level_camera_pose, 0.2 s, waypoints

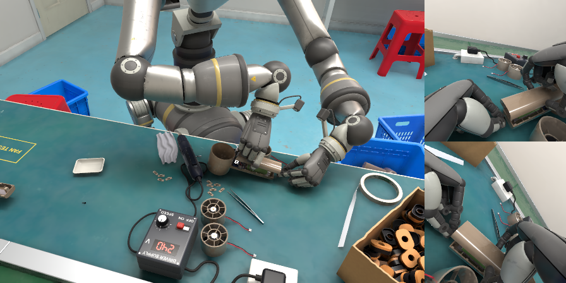R 103 523 535, -21 98 4, -18 0 -98, 18, tips 15 18 91, 14 59 91, 5 38 54, -8 35 48, -18 35 44. L 176 551 520, -77 60 21, 27 0 96, 0, tips 12 -33 104, 15 -42 105, 5 -36 57, -8 -34 51, -18 -34 46. Camera 1316, 1 65 76, 100 -2 0
R526631384479598504482500402018t500500500i500500500m500500500r500500500l500500500 L544638380423560521527500596000t500500500i500500500m500500500r500500500l500500500

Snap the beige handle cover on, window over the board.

R525631384479598504482500402002t500504498i501495498r500499501 L542638380423560521527500596000t500496499i500503499m500500501
